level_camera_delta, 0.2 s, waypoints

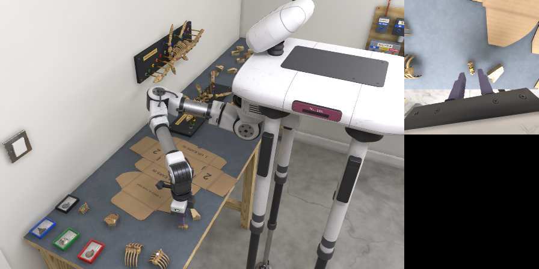R -80 1007 846, 0 100 1, 23 0 97, 28. Base. Camera 1062, -1 60 80, 100 1 0

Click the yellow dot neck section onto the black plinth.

R499513501500500500500
